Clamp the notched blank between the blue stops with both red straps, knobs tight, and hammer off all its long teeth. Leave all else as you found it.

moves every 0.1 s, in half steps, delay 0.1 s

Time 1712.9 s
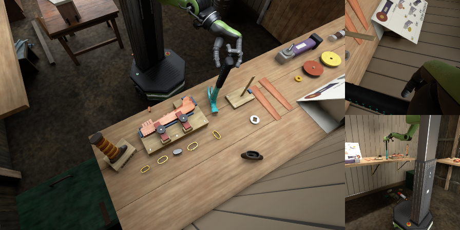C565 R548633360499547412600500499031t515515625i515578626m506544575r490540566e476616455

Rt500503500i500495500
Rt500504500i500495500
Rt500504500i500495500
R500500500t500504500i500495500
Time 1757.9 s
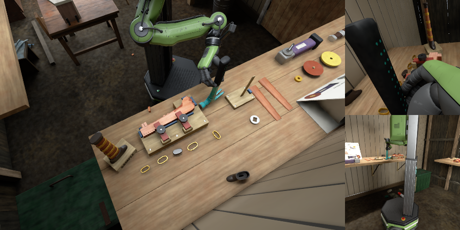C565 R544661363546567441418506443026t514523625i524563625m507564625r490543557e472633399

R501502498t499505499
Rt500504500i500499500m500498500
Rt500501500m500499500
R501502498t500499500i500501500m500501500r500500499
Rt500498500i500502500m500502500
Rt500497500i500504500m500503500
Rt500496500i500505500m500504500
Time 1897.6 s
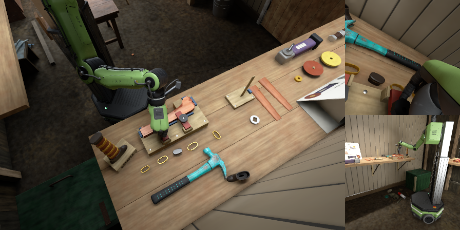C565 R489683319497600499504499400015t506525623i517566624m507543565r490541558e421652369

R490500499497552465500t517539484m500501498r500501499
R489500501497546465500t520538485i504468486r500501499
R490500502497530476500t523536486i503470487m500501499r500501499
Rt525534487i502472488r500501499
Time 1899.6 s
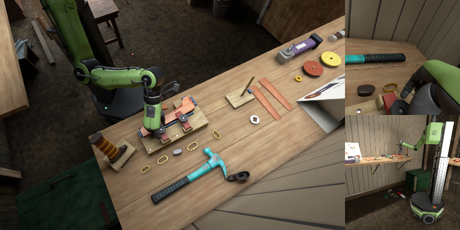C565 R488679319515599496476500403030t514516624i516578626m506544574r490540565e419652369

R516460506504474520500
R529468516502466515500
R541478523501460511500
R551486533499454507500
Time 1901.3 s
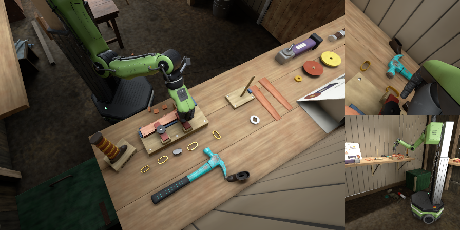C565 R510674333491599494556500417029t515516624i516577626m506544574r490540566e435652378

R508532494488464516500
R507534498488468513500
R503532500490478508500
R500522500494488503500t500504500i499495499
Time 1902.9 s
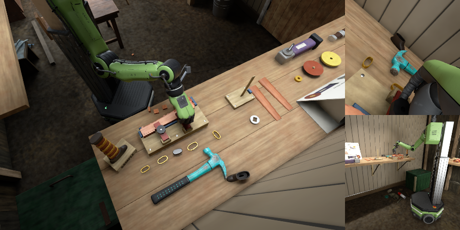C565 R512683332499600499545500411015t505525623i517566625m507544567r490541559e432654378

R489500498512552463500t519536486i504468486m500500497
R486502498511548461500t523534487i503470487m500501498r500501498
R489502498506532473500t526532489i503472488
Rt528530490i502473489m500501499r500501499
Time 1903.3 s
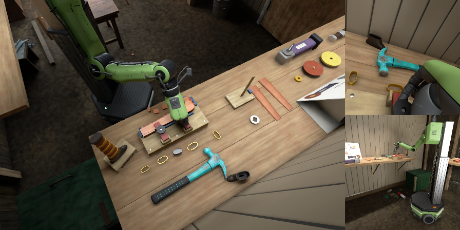C565 R512682332526596503512500401013t499528621i518566625m507544563r490542556e427656378

Rt530529490i503473489
Rt529527492i502476491
Rt516520495i497479492
Rt504507499i497491497
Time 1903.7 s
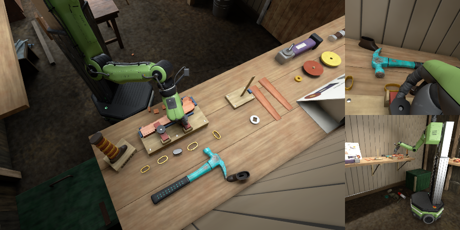C565 R511682332528596503510500401013t504528622i522567626m507545563r490543555e426656378

Rt499500500i501500500
Rt501498500i501502500
Rt501497500i500503500
Rt501496500i500503500
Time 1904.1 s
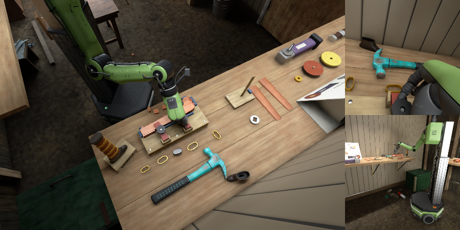C565 R511683331528596503510500400017t499525621i520569626m507545563r490543555e426656377

Rt508491502i498507500m500499505r500498505
Rt511494502i497506500m500498507r500499505
Rt511497502i497502500m500498508r500499505
Rt507500501i497500500m500500506r500499506
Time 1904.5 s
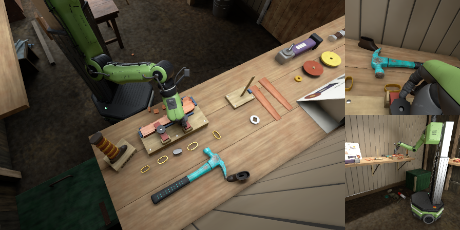C565 R511683331528596503509500400027t509518623i517576626m507543568r490541560e426656377

R501498501499496504500t504500501m500501504
R504498501494472524500
R510498501488446546500t502500500r500500502
R511498502481428553500m500500501r500500501
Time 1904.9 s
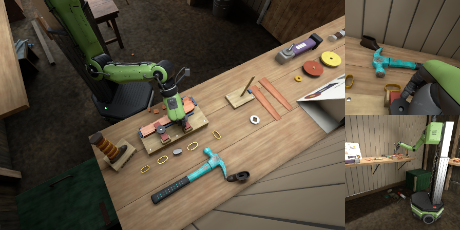C565 R511683331517599503522499403027t514518624i515576626m507544573r490540565e430654378

R509498505477422549500
R505500507471420541500
R503500508469424534500t500504500i500495500
R502502507478452521500t500511500i500488500
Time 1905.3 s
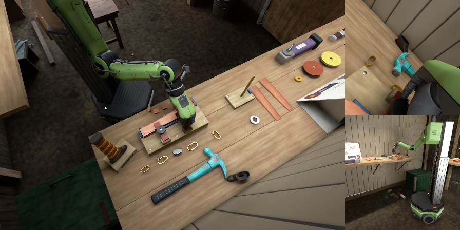C565 R511682331486598485571499429027t515518624i515575626m507544574r490540566e433654379

R503500503492482509500t500511500i500487500
Rt500502500i500497499
R500502500500500500500t501519495i503482494m500500498r500500498
R500502500t503536486i506467485m500500497r500500497
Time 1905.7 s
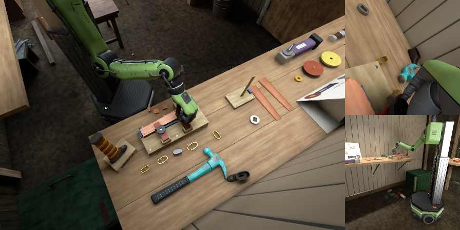C565 R511682332482595476580500440020t515521625i515568626m507544574r490540566e433654380

R500500500501504499500t505544480i508460479m500500497r500500497
R500498497512524489500m500500497r500500497
R500498494520546481500t504544480i508458478m500500497r500500497
R498498493524558473500m500500497r500500497
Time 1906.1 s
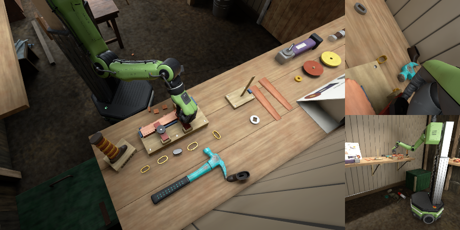C565 R511683332484597483573500431017t514524624i515567625m507544570r490540562e434654379

R495498493521560471500t509545479m500500497r500501497
R493498493520560466500
R490500496517560464500t516545479m500500497r500501497
R489500498513558458500
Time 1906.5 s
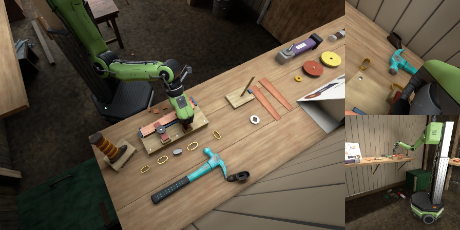C565 R512683332504600501538499408014t503525623i517566625m507544567r490541558e432654378

R486500498511552458500t523543480m500500497r500501498
R489500498507532471500
R491500498502514489500t529540481m500501498r500501499
hold
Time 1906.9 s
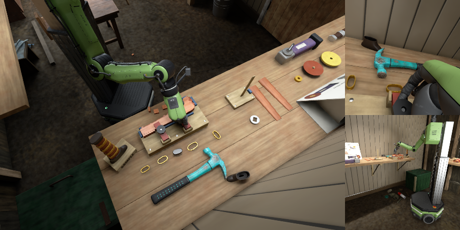C565 R512682332528596503511500401011t498529621i519566625m507544564r490542556e427656378

Rt531540481i505459478
Rt520531489i502465483
Rt509511499i499488497
Rt500499500i500501500
Rt501498500i500502500
Rt501497500i500503500
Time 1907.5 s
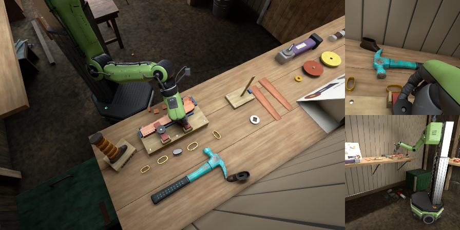C565 R512682332529596503510500400013t496528620i519568626m507545562r490543555e426656377

Rt501496500i500503500
Rt509488502i498510500m500499505r500498505
Rt513490503i497509500m500498507r500499505
Rt513494503i497504500m500498508r500499505
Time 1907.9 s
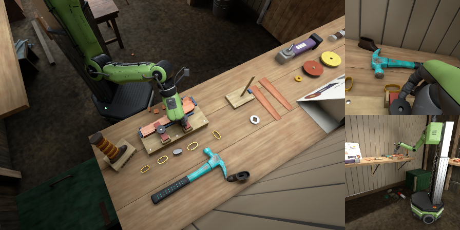C565 R511682331529596503509500400025t502520622i518576626m507544565r490541558e426656377

Rt509499502i498499500m500500506r500499506
R500498500500500503500t505496501i499503500m499501504
R501480501499496507500t503493501i499507500
R500460503498490514500m500500502r500500502
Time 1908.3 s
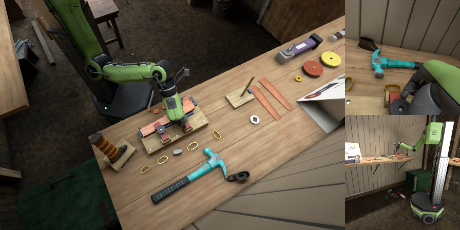C565 R511682331527596503510500400032t514514624i516580626m506544573r490540565e427656377

R496444507495482523500r500500501
R488438516493474526500t501496500i500503500
R468438533487468526500t500489500i500511500
R444442547480464522500t500488500i500512500
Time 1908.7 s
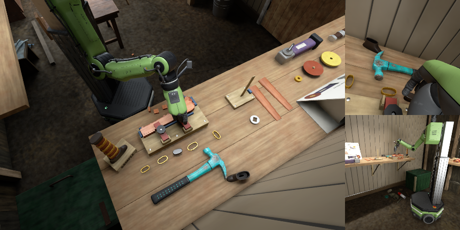C565 R508671334512599501524498403042t515508625i515586626m506543574r490540566e430653376

R421448558473462518500
R410454564469464513500
R419464559472468510500
R440474545479476508500
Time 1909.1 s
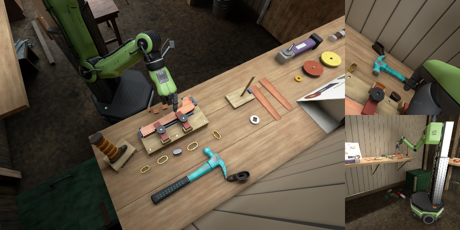C565 R494661343502599485546486413058t515497625i515597626m506543574r490540566e419656373

R469488526489486506500
R489498509
hold
hold
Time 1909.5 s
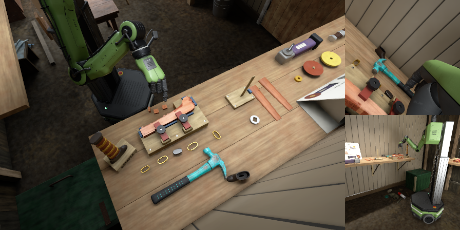C565 R486657349501597476557480420058t515497625i515597626m506543574r490540566e410657371

R501500501
B508500500
B520500501
B535500502
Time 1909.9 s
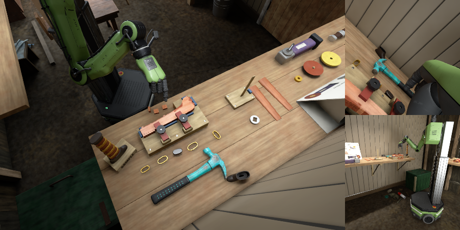C565 R487657349501597476557480420058t515497625i515597626m506543574r490540566e412657371

B547500504
B557500504
B562500505
B563500505
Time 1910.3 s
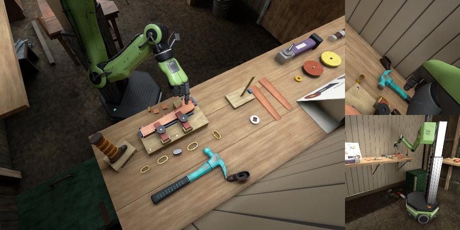C565 R512657345501597476558480421058t515497625i515597626m506543574r490540566e437657367

B561500505
B555500504
B546500503
B533500502
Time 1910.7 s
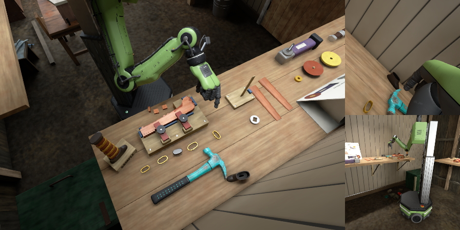C565 R535658342501597476559480422058t515497625i515597626m506543574r490540566e456657363

B519500501
hold
hold
hold
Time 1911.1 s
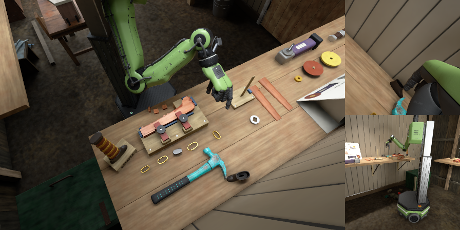C565 R542657341501597476559480422058t515497625i515597626m506543574r490540566e466657362

hold
hold
hold
hold
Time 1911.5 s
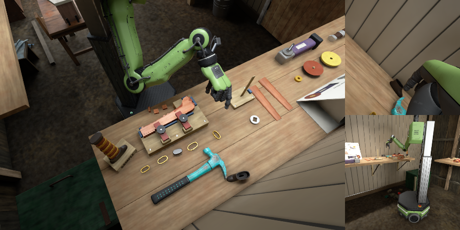C565 R542658341501597476559480422058t515497625i515597626m506543574r490540566e466657362

R515500481500504497500t500501500i500498500
R534500458501508493500t500510500i500489500
R548502435501510490500
R552502422500512489500t500509499i500490499
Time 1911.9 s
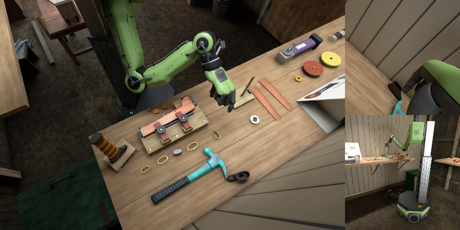C565 R548658333504597477554478419046t515505625i515588626m506543574r490540566e469655361

R550502415501514487500t500508499i500490499
R549502411502514486500t500509500i500490500
R544502407501514484500t500509500i500495500
R540504403501514484500t500503500i500497500
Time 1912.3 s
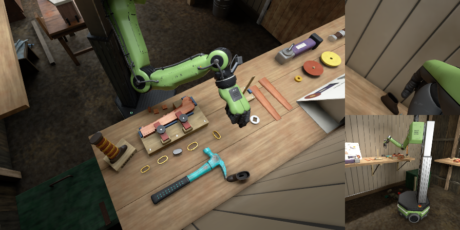C565 R557658318509597478545476414032t515514624i515577625m506543574r490540566e474651359

R533504399502516483500t500502500
R526504397502516483500t500502500i500496500
R519506399501516482500t501514498i501485498m500500498r500500498
R513508402504516482500t500504500i500496500m500500499r500500499
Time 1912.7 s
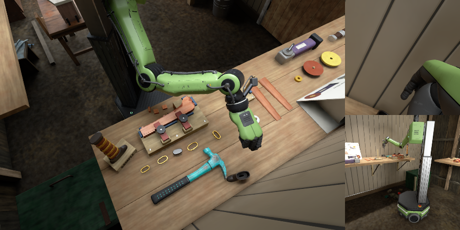C565 R565660294519596478531473409021t515520624i515570625m506543574r490540566e482643355

R505508416502514483500t500498500i500505500m500500501r500500501
R498506435501512487500i499509501m500500501
R496504463r500500501
R497498489500502497500
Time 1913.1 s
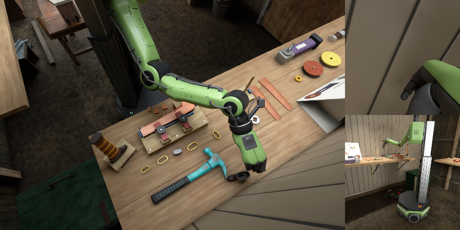C565 R566661281526594479521473406025t515519624i515575625m506543574r490540566e486638353

R497498500
hold
hold
R500508500e500510500
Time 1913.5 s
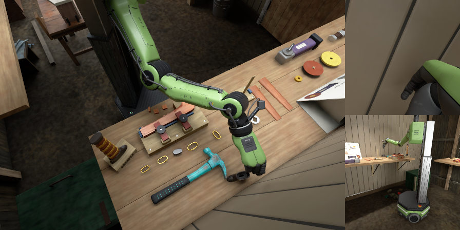C565 R565661281526594478521472406026t515519624i515575625m506543574r490540566e486638353

R501524501e500524500
R501540501e500538500
R500552500e499546501
R500554500e499548501
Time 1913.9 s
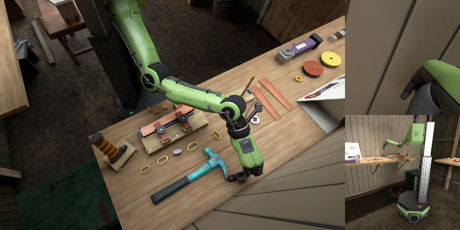C565 R566667281526594478521472406026t515519624i515575625m506543574r490540566e486642353

R500550500e499546501
R501544501e500544500
R500542503e500544500
R499542501e500544500
